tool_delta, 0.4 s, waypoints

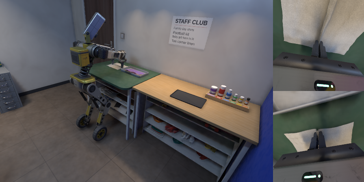R -163 637 1905, 0 100 0, -63 0 -77, 4. L -317 637 2041, 0 100 1, -64 1 -77, 2. Base. Camera 1451, 3 47 88, 100 -6 0

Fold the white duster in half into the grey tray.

R500499493501501503502 L499500494501500502498 B500500500
